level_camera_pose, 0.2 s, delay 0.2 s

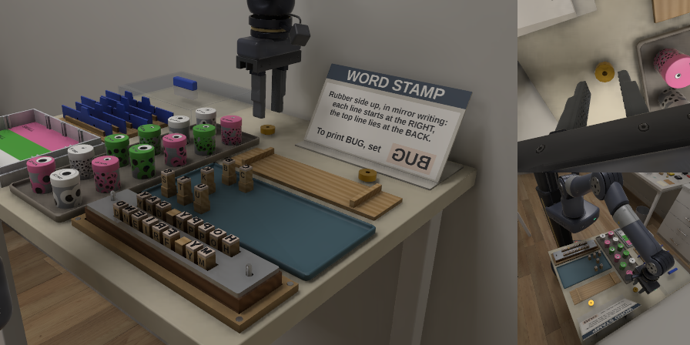R 19 286 896, -1 100 0, -67 -1 -74, 36. Base. Camera 333, 0 41 91, 100 -1 0
R505572474499600500433499426036 B500500500

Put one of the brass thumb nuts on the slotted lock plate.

R505573473499600500433499426036
